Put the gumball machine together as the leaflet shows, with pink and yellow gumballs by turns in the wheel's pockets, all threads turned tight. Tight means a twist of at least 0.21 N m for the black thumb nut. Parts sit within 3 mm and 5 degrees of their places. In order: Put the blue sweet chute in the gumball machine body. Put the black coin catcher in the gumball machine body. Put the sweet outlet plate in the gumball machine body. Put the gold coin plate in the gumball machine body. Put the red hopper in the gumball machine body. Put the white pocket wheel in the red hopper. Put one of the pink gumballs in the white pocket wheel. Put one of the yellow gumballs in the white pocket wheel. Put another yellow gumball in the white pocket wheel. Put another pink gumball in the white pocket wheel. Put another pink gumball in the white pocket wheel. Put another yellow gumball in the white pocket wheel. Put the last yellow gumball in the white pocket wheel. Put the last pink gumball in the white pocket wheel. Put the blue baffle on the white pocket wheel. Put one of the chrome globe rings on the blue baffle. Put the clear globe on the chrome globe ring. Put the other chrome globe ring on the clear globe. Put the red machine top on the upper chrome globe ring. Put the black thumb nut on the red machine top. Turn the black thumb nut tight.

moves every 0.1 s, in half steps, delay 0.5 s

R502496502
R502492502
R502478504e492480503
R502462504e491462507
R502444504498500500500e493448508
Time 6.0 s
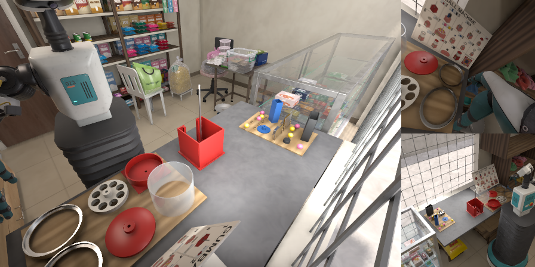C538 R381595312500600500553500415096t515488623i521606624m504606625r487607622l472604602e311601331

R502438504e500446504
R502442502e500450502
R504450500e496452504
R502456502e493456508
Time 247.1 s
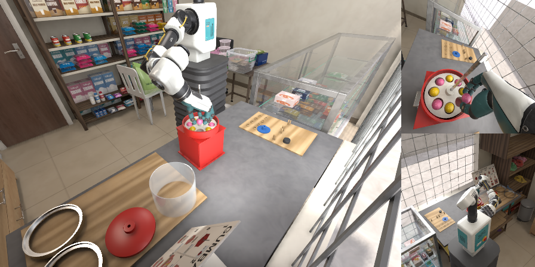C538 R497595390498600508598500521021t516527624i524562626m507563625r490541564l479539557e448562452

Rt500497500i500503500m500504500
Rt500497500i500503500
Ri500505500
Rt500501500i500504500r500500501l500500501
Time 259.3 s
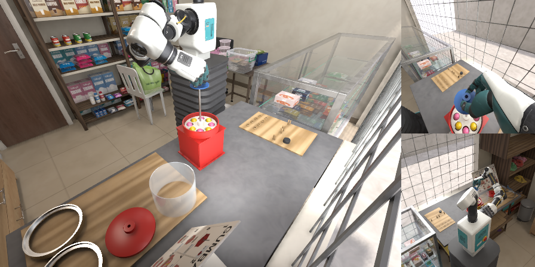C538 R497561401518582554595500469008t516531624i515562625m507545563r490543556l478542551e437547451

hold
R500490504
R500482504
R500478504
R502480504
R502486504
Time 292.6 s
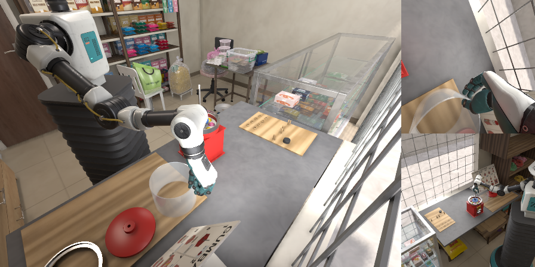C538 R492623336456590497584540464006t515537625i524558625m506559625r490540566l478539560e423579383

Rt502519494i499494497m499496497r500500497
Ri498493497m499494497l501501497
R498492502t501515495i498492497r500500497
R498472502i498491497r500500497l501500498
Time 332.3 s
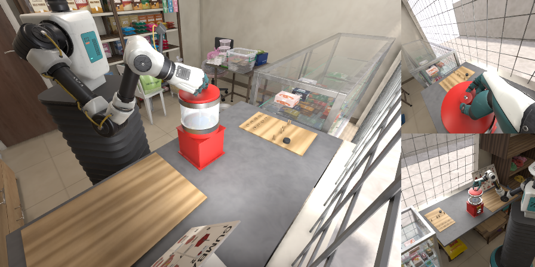C538 R496565400522570568595501469016t516525624i515568626m506545563r490543556l478541551e413593390

R494498504
R494496502
R496498500
R500500500
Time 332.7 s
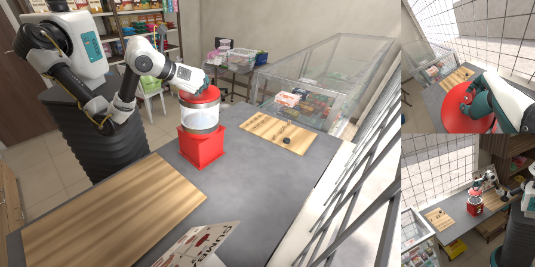C538 R497565400522570568595501469017t516525624i515567626m506545563r490543556l478541551e413593391

R500502502
R500502504
hold
hold
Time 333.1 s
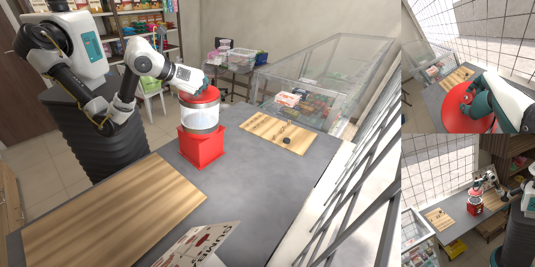C538 R496566400522570568595501469017t515525624i515568626m506545563r490543556l478541551e412594391

hold
Rt502512497i501488497
Rt500503500i500497500
Rt500498500i500502500
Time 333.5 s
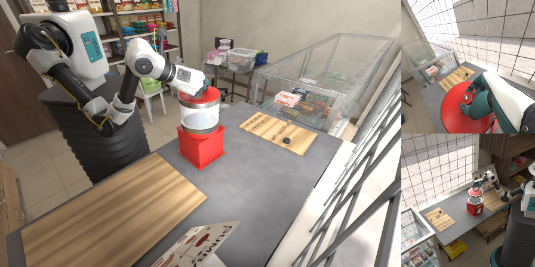C538 R497567400522570568595501469017t515525624i515568626m506545563r490543556l478541551e412594391

Rt500497500i500503500
Rt501494500i501507500m500500501r500499501l500500501
Rt500493500i500507500m500499505r500498504
Rt500496500i500505500m500500506r500499503l501498505
Rt500499500i500501500m500500506r500498506l500499503
Rt500501500m500500506r500500504l501497504
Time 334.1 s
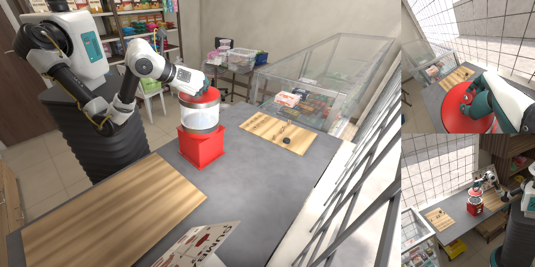C538 R497567400522570568595501469019t515523625i515569626m506545563r490543556l478541551e412594391

Rm500499505r500500504l501498503
Rr500500502l501499503
Rr500500502
Rm500500501r500500502
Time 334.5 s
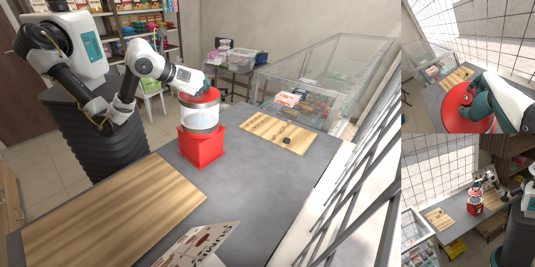C538 R497567400522570568595500469028t515517625i515576626m506544567r490542559l478541553e412594391

Rl500501501
Rr500499501
Rr500499501
R498478504498502502500
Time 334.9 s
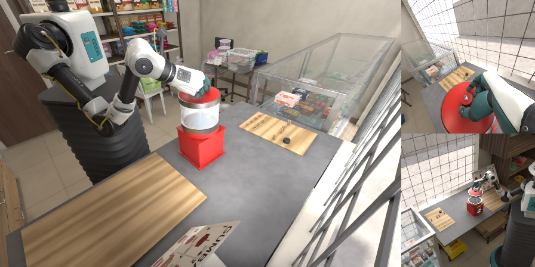C538 R497567400522570568595501469027t515518625i515576626m506544574r490541564l479538558e412594391

R498454504
R500446498490508501500
R503460488480516500500
R504476478472524502500
R507488466469526506500
R509494459467528507500
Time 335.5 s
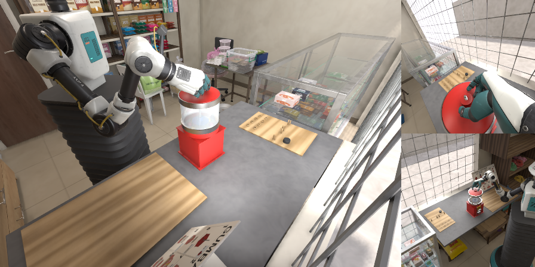C538 R497565400522571567595501468027t515518625i515576626m506544574r490540566l479539559e413594391

R512498455467528505500
R511498457467528505500
R509498459467528505500
R509496467469526506500
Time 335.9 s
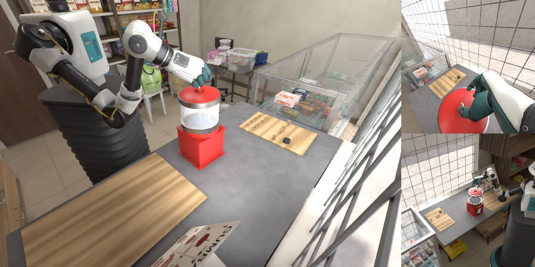C538 R498558396528579554590497457027t515518625i515576626m506544574r490540566l479539559e420588398

R506496474473520506500
R505496484482514503500
hold
hold
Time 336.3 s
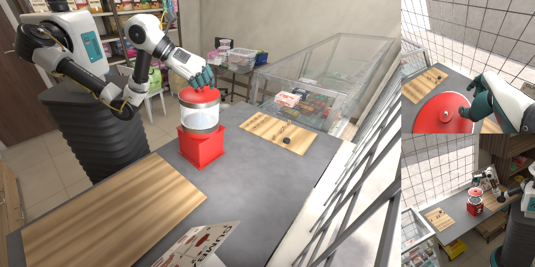C538 R501559385533590528580489441027t515518625i515576626m506544574r490540566l479539559e426584408

R498498502
hold
B501500500
B504503501
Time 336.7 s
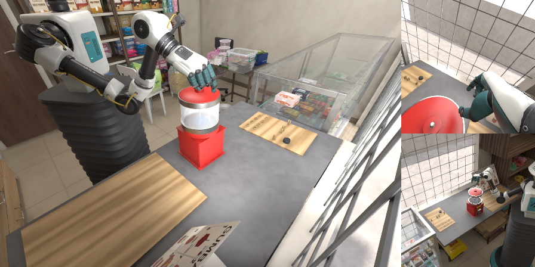C538 R502559380533594513574483435027t515518625i515576626m506544574r490540566l479539559e428582412

B509508502
B515513503
B521518504
B526522506
B531526507
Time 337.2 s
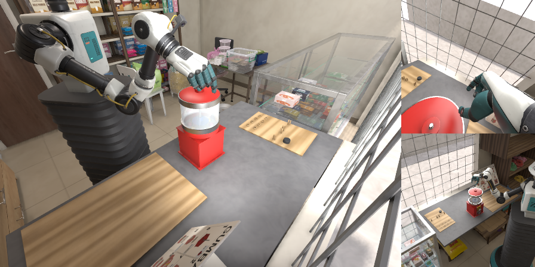C538 R502559380533594513574483435027t515518625i515576626m506544574r490540566l479539559e428582412

B535530508
B539534508
B542536509
B545539510
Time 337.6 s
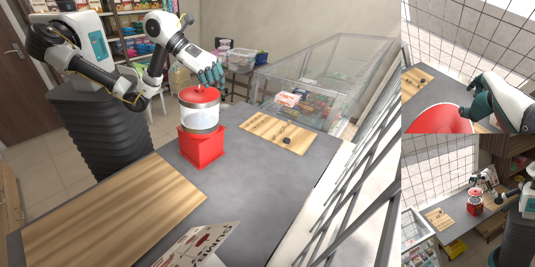C538 R512559388533593513575483436027t515518625i515576626m506544574r490540566l479539559e438582420

B547541511
B549542511
B549542510
B548542510
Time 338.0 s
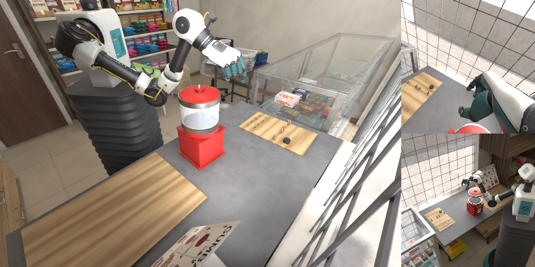C538 R530559400533594514576483437027t515518625i515576626m506544574r490540566l479539559e452582428

B547541510
B545539510
B543537510
B540534509
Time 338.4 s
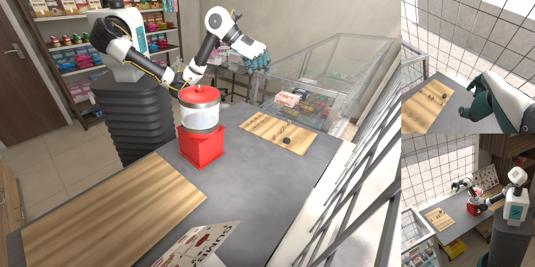C538 R557559421532594515578483440027t515518625i515576626m506544574r490540566l479539559e481582448

B536531508
B533528507
B528524506
B523519505
